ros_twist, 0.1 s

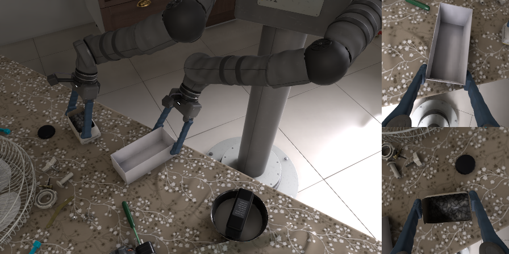R 508 -528 45, 38 -17 -91, -53 -85 -6, 110. L 464 -239 42, 46 -26 -85, -49 -87 0, 83. Camera 1029 70 871, -60 -24 -77, -37 93 0

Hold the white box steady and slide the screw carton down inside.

right_twist: {linear: {x: 0.000, y: 0.000, z: 0.045}, angular: {x: 0.00, y: 0.00, z: 0.00}}
right_gripper: {position: 0.100}
left_twist: {linear: {x: 0.000, y: 0.000, z: 0.000}, angular: {x: 0.00, y: 0.00, z: 0.00}}
left_gripper: {position: 0.080}
